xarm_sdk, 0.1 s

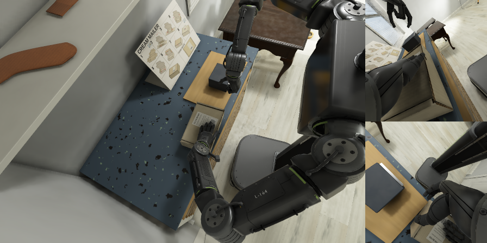R 383 -135 970, 61 -6 -79, -79 7 -61, 50, tips 12 8 105, 20 71 105, 5 70 105, -9 34 55, -18 33 50. L 397 118 847, -4 -9 -99, -7 99 -9, 27, tips 46 -87 62, 23 -121 80, 3 -133 80, -15 -124 78, -34 -103 71. Base. Camera 313 390 1759, 25 -34 -91, -94 -31 -14
right.set_servo_cartesian([383.3, -135.1, 970.0, -142.1, -0.3, -95.0])
right.set_gripper_position(524)
right.move_thumb(12.5, 8.2, 104.5)
right.move_index(20.1, 70.5, 105.5)
right.move_middle(5.5, 70.4, 105.4)
right.move_ring(-8.6, 34.1, 55.4)
right.move_little(-18.3, 33.1, 49.5)
left.set_servo_cartesian([397.4, 117.7, 846.9, -174.7, -2.9, -176.5])
left.set_gripper_position(290)
left.move_thumb(46.3, -87.2, 62.2)
left.move_index(22.7, -121.4, 79.8)
left.move_middle(3.5, -133.2, 80.0)
left.move_ring(-15.2, -124.4, 77.7)
left.move_little(-33.8, -103.2, 71.4)
base.move(0.0, 0.0, 0.0)

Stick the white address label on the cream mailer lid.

right.set_servo_cartesian([384.0, -135.4, 969.5, -142.1, -0.3, -95.0])
right.set_gripper_position(529)
right.move_thumb(12.6, 7.9, 104.5)
right.move_index(20.1, 70.7, 105.4)
right.move_middle(5.5, 70.6, 105.5)
right.move_ring(-8.7, 34.1, 55.5)
right.move_little(-18.1, 33.1, 49.6)
left.set_servo_cartesian([396.9, 118.7, 840.1, -176.1, -3.3, -176.5])
left.set_gripper_position(257)
left.move_thumb(46.0, -87.3, 62.4)
left.move_index(22.5, -119.9, 82.0)
left.move_middle(3.4, -128.4, 86.0)
left.move_ring(-15.1, -122.2, 80.3)
left.move_little(-33.9, -102.9, 70.9)
base.move(0.1, -0.1, 0.0)
